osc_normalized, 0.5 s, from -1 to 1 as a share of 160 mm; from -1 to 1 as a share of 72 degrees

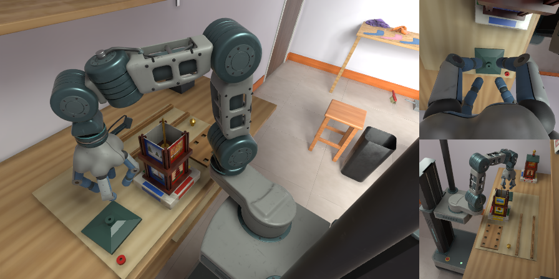R 401 242 167, 0 -1 -100, -83 56 0, 46, tips 0 -32 157, 33 0 158, 0 33 158, -33 0 158. Base. Camera 31 381 655, 40 -61 -68, -80 -60 8

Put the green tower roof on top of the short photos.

[-0.034, 0.204, -0.416, 0.001, -0.001, -0.536, 0.42, 0.000, 0.000, 0.000, 0.000, 0.000, 0.000, 0.000, 0.000, 0.000, 0.000, 0.000, 0.000, 0.000, 0.000, 0.000]
